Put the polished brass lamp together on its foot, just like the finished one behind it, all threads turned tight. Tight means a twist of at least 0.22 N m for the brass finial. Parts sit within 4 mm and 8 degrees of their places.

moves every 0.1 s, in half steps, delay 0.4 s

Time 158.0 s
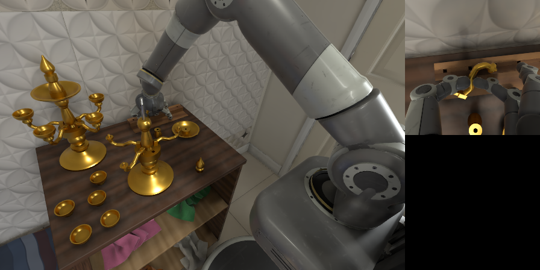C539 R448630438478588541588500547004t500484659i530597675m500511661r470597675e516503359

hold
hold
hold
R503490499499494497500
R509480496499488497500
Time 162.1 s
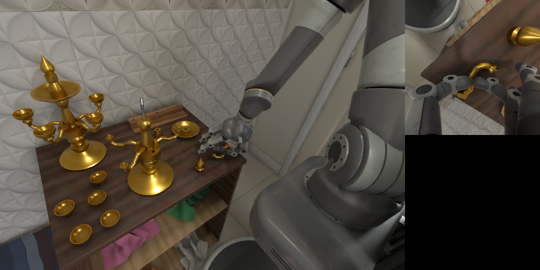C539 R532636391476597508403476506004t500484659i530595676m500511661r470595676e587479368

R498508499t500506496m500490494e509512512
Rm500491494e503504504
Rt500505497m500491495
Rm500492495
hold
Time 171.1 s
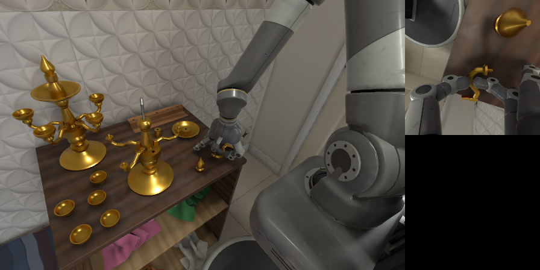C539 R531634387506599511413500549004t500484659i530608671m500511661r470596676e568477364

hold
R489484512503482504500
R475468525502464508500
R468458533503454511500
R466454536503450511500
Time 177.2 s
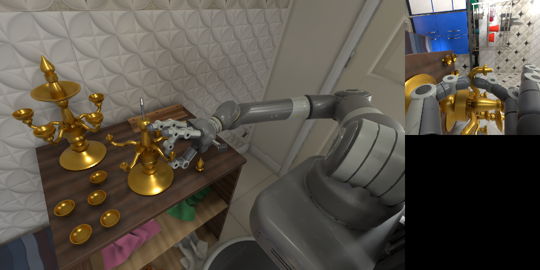C539 R483603347429510430485401500004t500484659i530608670m500511661r470596676e628575391

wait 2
Rt500508495m500488493
Rt500501500m500499500
Rt500498500m500501500
Rt500497500m500503500
Rt500496500m500505500
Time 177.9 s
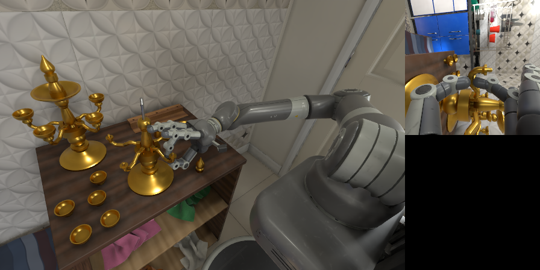C539 R483604348430511429485401500004t500484659i530608670m500511661r470596676e628575391

Rt500492500i500505497m500509500r500508496
Rt500489500i500510492m500510499r500517491
Rt500493499i500510492r500520487
Rt500498499i500508494r500518487
Rr500511491
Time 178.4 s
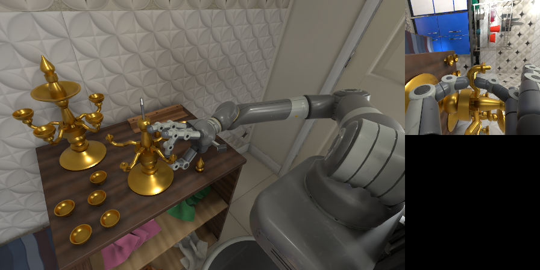C539 R483604348430511430484401500009t500481659i530608670m500513661r470596676e628575391

Ri500512490r500511491
Ri500509492r500507494
Ri500505495r500505496
Ri500503497r500503497
Ri500504496r500502498
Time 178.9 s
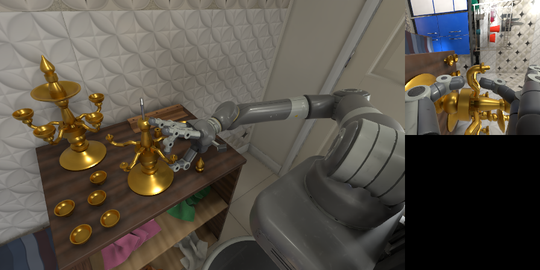C539 R483604348430511430484401500027t500473658i530616665m500523660r470616665e628574391

Ri500503497r500502498
Ri500503497
hold
Ri500503497
hold
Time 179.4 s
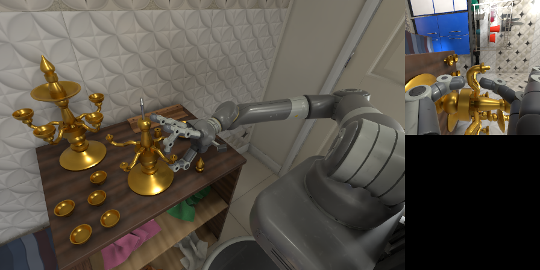C539 R483604348430511430484401500026t500474658i530620661m500523660r470623659e628574391

R506500506i500503497
R515498515i500503497
R519496520i500503497
R517496519i500503497
R514498512502500501500
R510498510505500503500i500505496
R510498510505500503500i500506495
R513498514507500504500
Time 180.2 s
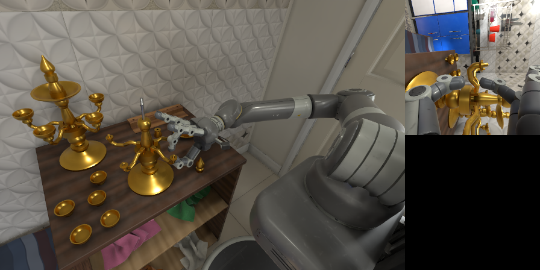C539 R486604351430511430484401500026t500474658i530616664m500523660r470623659e630574390

R515498515506500506500i500505496
R516496516505500507500i500505496
R515498515505500507500i500505496
R513498514503500506500i500503497
R510498510502500505500
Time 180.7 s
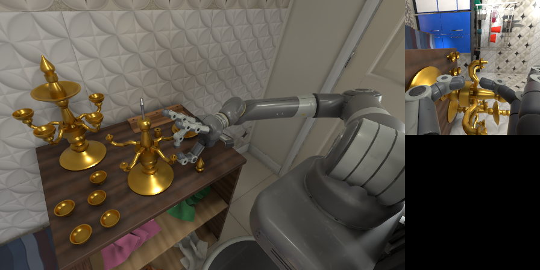C539 R490603354429513430487401495026t500474658i530619662m500523660r470623659e633572388

R508498507
R504500505
hold
hold
hold
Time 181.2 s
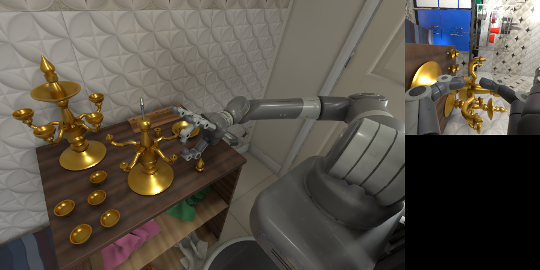C539 R493602358428511431493401492026t500474658i530624658m500523660r470623659e637574385

hold
R505494524507498495500t500496500m500504500
R512488548516498488500t500488502m500513503
R511488566523498483500t500485509m500521515
R509490574528496479500t500480517m500520517
R505494574530496475500m500512512
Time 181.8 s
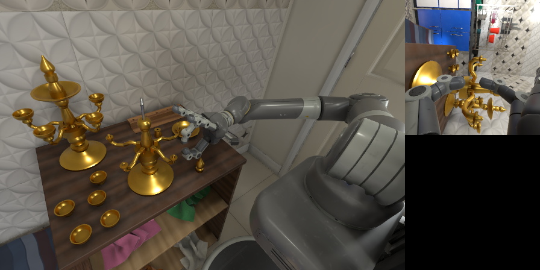C539 R494602359429511431493401491026t500474658i530624657m500523660r470623659e637574385

R501498567530498475500m500505505
R500500562530498475500
R499506559528498474500
R497510555528500474500t500501499
R498512554528500474500
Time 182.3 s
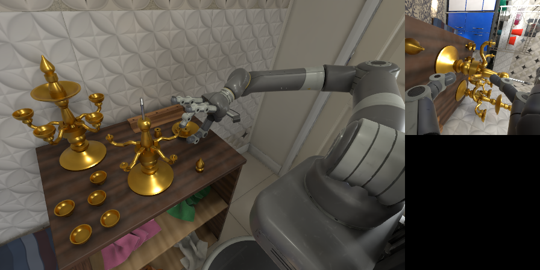C539 R496601378435540435475409468072t500452674i530624657m500547677r470623659e633551390

R496514553530500475500t500499500
R494518552528500474500
R495522550528500474500
R495524550529500473500e435448498
R493524549529500473500e430452498
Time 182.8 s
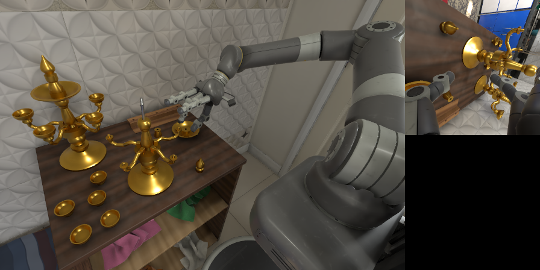C539 R497604394449570449456428446075t500450676i530624657m500549678r470623659e620528393

R491528550529500473500
R491532550527500472500
R490536551526500473500
R487544552528500474500
R486550550528502474500
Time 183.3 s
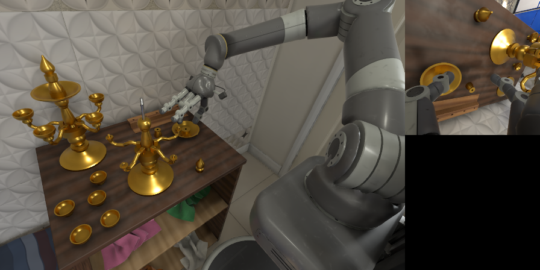C539 R495611408469590470442457431076t500449676i530624657m500549678r470623658e603513392

R488550537524502477500
R493544526517500482500
R496526511509500491500
R499510502
hold
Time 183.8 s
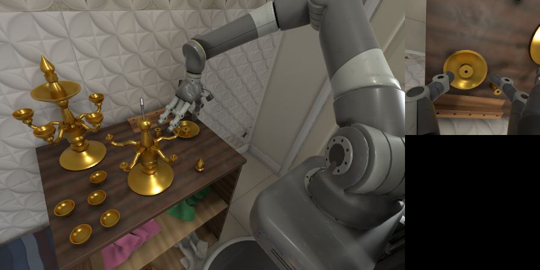C539 R493622423493599493435490425076t500449676i530624657m500549678r470623658e580507393

hold
hold
hold
R501502498
hold
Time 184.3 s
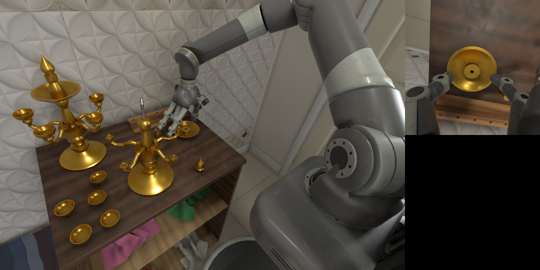C539 R492627425499600499434498425076t500449676i530624657m500549678r470623658e571508393

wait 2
Rt500498501m500502500
Rt500489503m500512502
Rt500477504m500527503
Rt500466501m500531501
Rt500471499m500529498
Rm500518497
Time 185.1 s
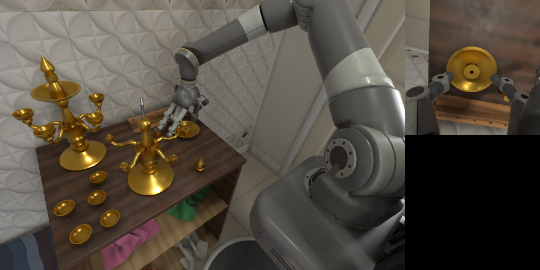C539 R492627425499600499434498425078t500448676i530624657m500550678r470623658e571508393

Rt500490498
Rt500493497
Rt500496498
Rt500507499m500492500r500502498
Rt500511499m500488499
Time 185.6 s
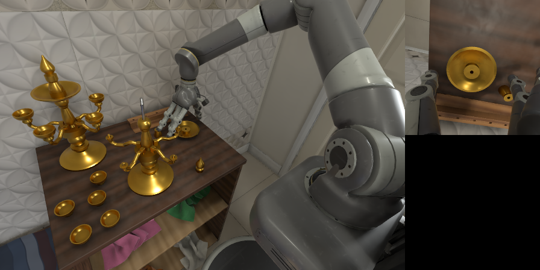C539 R492627425499600499434498425152t500412678i530624657m500589679r470623658e571508393

Rt500510499m500490499
Rt500502500i500499501m500497501r500501499
Rt500499500i500501500m500499500r500502498
Rm500496501
Rt500507502i500496503m500485502r500500499
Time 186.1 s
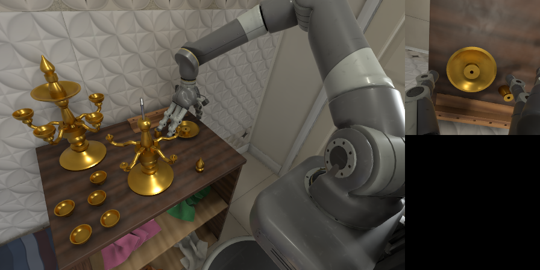C539 R492627425499600499434498425140t500417677i530624657m500580679r470623659e571508393

Rt500502500i500499501m500499500r500503497
Rt500508501i500499501m500492501r500501499
Rt500500499i500505496m500508498r500505496
hold
hold
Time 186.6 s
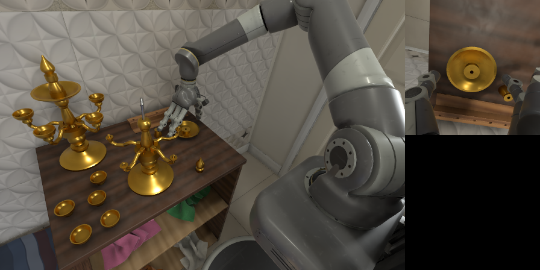C539 R492627425499600499434498425128t500419677i530621660m500571680r470620661e571508393

R500510500r500504496
R500528500
R499538502e495526513
R499534502r500504496e496524511
R498520499r500503497e497512505
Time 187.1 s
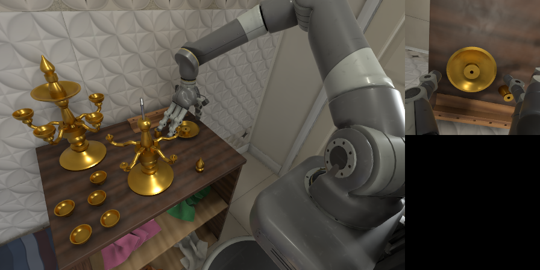C539 R492628425499600499434498425134t500420676i530623659m500577678r470622659e571508393

Re499504502
hold
R502500501
Rt500505500m500495500
hold
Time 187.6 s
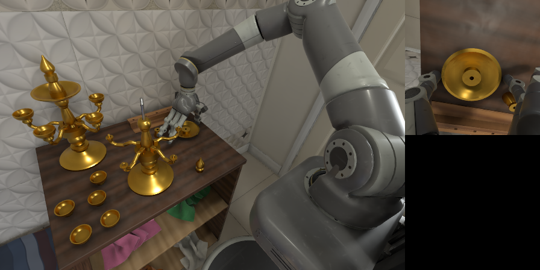C539 R492635425499600498434498425134t500420676i530623659m500578678r470621660e570513395

hold
Rm500495500
Rt500501500m500495500
Rt500502500m500495500
Rt500503499m500495500
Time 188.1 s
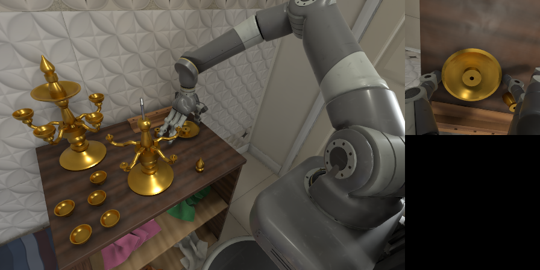C539 R492635425499600499434498425125t500425676i530623659m500574678r470620661e570513395

Rt500503499m500495500
Rt500501500
Rt500507501i500499501m500487501r500501499
Rt500514502i500495504m500477501r500497502
Rt500517502i500492507m500474500r500494505
Rt500519501i500491507m500473499r500494505
Rt500519501i500492506r500496503
Rt500519501i500492506r500496503
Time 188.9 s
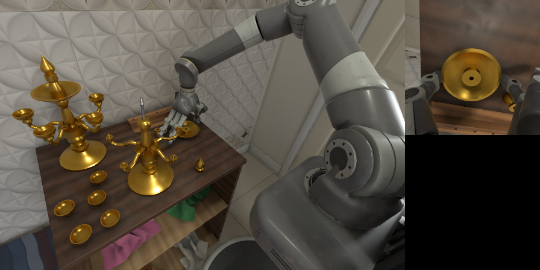C539 R492635425499600499434498425116t500427676i530622659m500566678r470619662e570513395

Ri500493504
hold
hold
Ri500494503m500472499r500499501
Ri500493504
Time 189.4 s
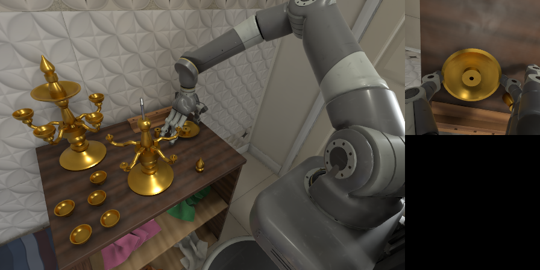C539 R492635425499600499434498425114t500428676i530610669m500566678r470610669e570513395

Ri500492504
hold
hold
R497472496i500497501
R493440492
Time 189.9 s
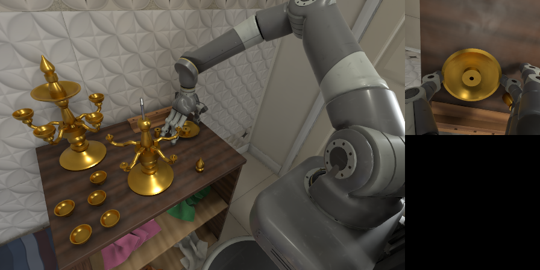C539 R492635425499600499434498425114t500428676i530601674m500566678r470608670e570513395

R487416482
R482406471
R474400465e498448467
R472402459e496454466
R471406454e493456464
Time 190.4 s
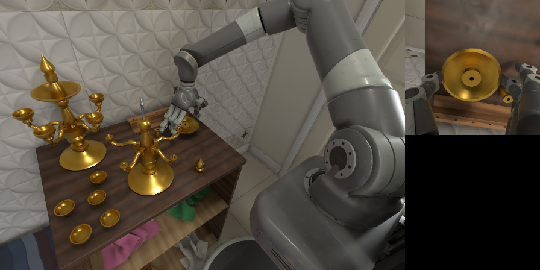C539 R491627424498600499434498425114t500429676i530595676m500566678r470608670e571509393

R467410452e488458464
R467410449e486458463
R467410447501500498500e486462463
R468412446e486464463
R467414445
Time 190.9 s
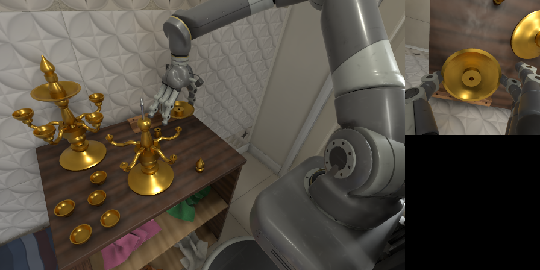C539 R484601413498600499434498425114t500429676i530595676m500566678r470608670e571495383

R468416443
R470416440
R473418437
R476420432
R482428426
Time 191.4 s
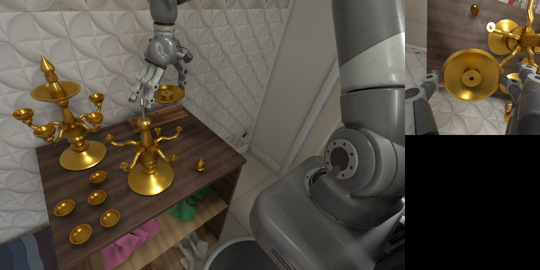C539 R475577398499600500434499425114t500429676i530595676m500566678r470608670e568484372

R487438417e499476461
R490458407
R493478407
R494498421
R494512446
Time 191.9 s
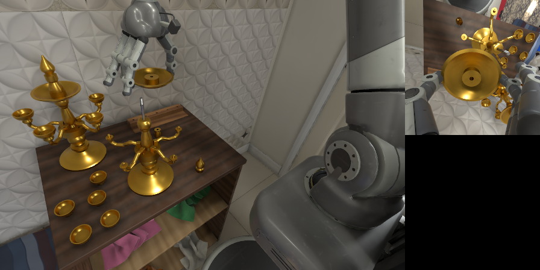C539 R468556379499600500434499425114t500429676i530595676m500566678r470608670e565475360

R496512475
hold
hold
hold
hold
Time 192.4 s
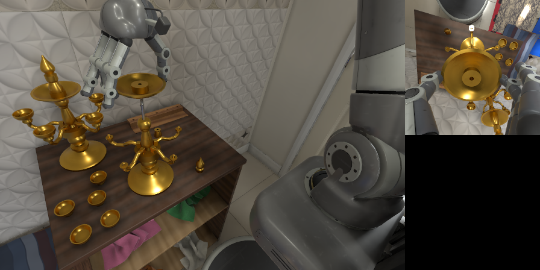C539 R466553359499600500434500425114t500429676i530595676m500566678r470608670e564470351

hold
R500508500497500501500
R500520500
R502522501
R500514500
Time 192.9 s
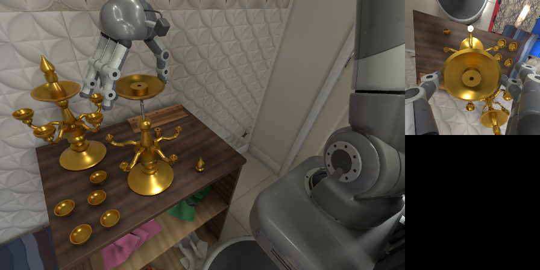C539 R466553359499600499434499425114t500429676i530595676m500566678r470608670e564471351

R500506500
hold
hold
hold
hold
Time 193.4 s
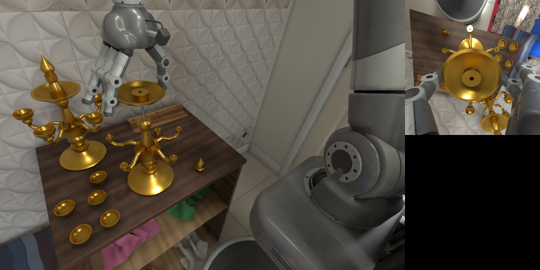C539 R466558359499600498434498425114t500429676i530595676m500566678r470608670e564471353

R500512500
R500526500
R500538500
R500542500
R499542497t500520502m500482500r500499500
R499540497t500511501i500499500m500494501e495514520
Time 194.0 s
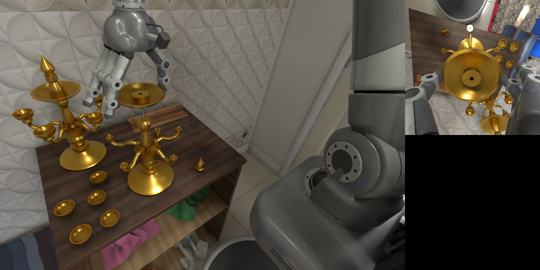C539 R466560359499600498434498425114t500429676i530595676m500566678r470608670e563472354

R499536497t500506501m500501501r500498501
R497528496t500503501m500503501r500494503
R497514496t500500501i500502500m500504501
Rt500499500i500506498m500505500r500498501
Rt500499500i500510496m500505500r500502499
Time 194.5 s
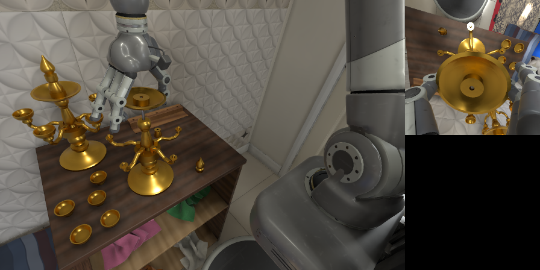C539 R466570359499600498434498425097t500433676i530594676m500554678r470607671e562474357

Ri500511494r500506496
R499502497i500509494m500501500r500506496
Rt500498500i500510494m500503500r500509494
Rt500494500i500514490m500511500r500513491
Rt500491500i500514489m500515500r500514490
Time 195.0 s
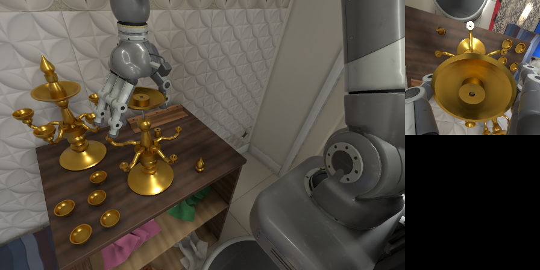C539 R466573359499600498434498425106t500431676i530601674m500561678r470603672e561475359

Rt500493500i500512491m500513500r500512491
Rt500495499m500507499
Rt500498500
Rt500499500
hold
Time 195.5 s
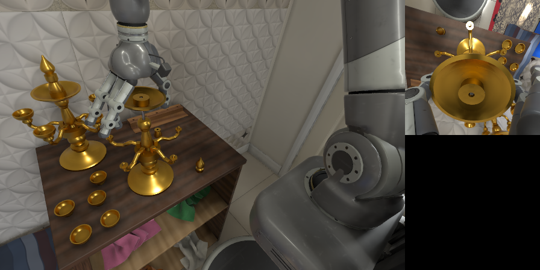C539 R466573359499600498434498425127t500423676i530619661m500573679r470620661e561475359

hold
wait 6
R500496500
R500478504502506501500
R499460513503514504500
R498460529503518506500
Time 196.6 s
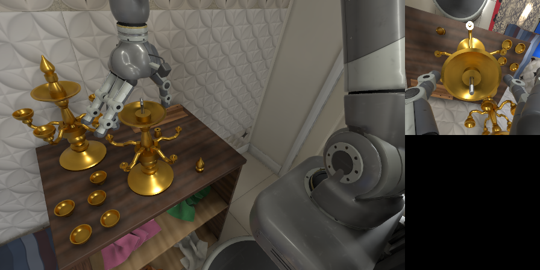C539 R466573359499600498434498425135t500420676i530625657m500577678r470624657e561475359

R496474544504520505500t500505500m500495500
R493494553504522505500t500513500m500487500
R490508554506524506500m500487500
R492518555506526506500t500509500m500487500
R491522552508526507500t500505500m500487500
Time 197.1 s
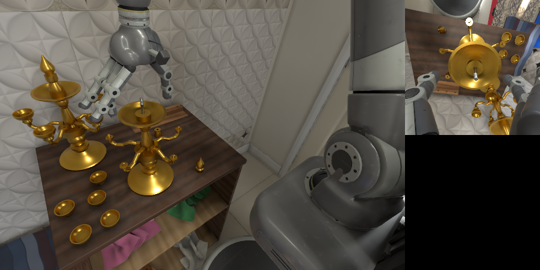C539 R465566364496600501427497432134t500420676i530625657m500577678r470624657e564473356

R492526551508526507500t500504500m500487500
R493530549508526507500t500506500m500487500
R493532549508526507500t500509500m500488500e491510516
R496534548509524505500t500510500m500488500e489512516
R497536546509524505500t500510500m500488500
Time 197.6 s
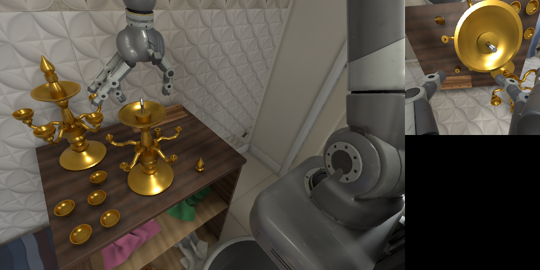C539 R463569379492599508413497451102t500432676i530625657m500558678r470624657e563474357

R497538542507522504500t500510500m500488500
R500542541505520503500t500509500m500490500
R502542542503518502500t500511500m500495500
R503540543502512501500t500511500m500497500
R502540542t500512500
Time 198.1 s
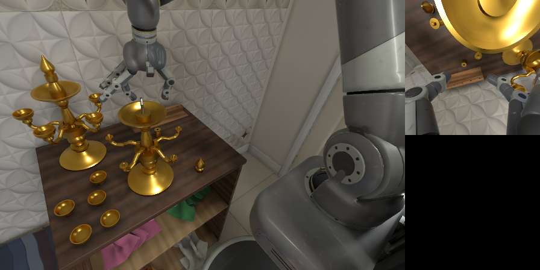C539 R462579392490598516404495473072t500444676i530625657m500539678r470624657e560477361

R503542540t500512500
R501542539502500501500t500502499m500496499
R501546535t500505499i500496504m500489498r500498502
R500550532t500502500i500500501m500499500r500500499e491530529
R501552528t500508499i500497503m500494499r500499501e491532529
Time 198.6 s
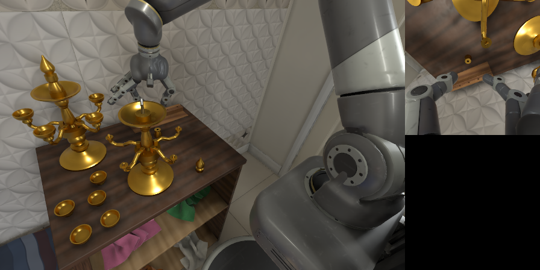C539 R462590404492598519401495484050t500459676i530625657m500532678r470624657e556482367

R501554523t500504500i500501499m500506501r500502498e489530524
R500556516i500502498r500504496e487528523
R500558512r500503497e487528520
R501558510r500504497e485528519
R501558507i500503497e486528517
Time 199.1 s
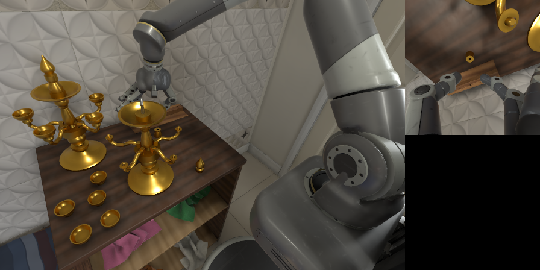C539 R462604413492598519401495485036t500466675i530622659m500525677r470621660e553490375

R500554504r500502498e485526515
R500548500r500501499e486524513
R500528500
R500508500
hold
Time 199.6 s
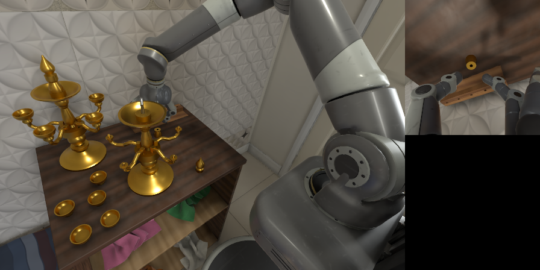C539 R462620416492598519401495485040t500467675i530623659m500531678r470624657e549498380

hold
hold
hold
hold
R502498501
hold
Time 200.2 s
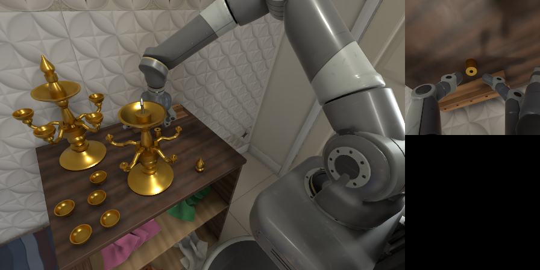C539 R462625416492598520401495484041t500467675i530622659m500531678r470625657e547502382

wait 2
R499522502
R499540502
R499540502
R502526501
R501514498
hold
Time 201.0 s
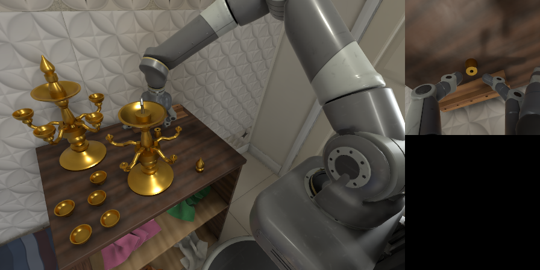C539 R462626416491598520401495484041t500467675i530622659m500531678r470625657e547502383

hold
Rt500503500i500502498m500497500
Rt500504500m500496500
Rt500504500
Rt500504500i500503497m500496500
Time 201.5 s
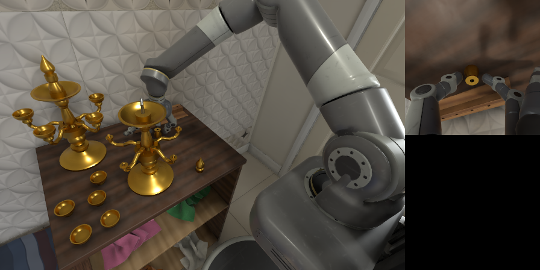C539 R462633416492598519401495484041t500467675i530622659m500531678r470625657e545506384

Rt500504500m500496500
Rt500504500m500496500
Rt500504500m500496500
Rt500504500m500496500
Rt500501500m500496500
Rt500498500m500496500
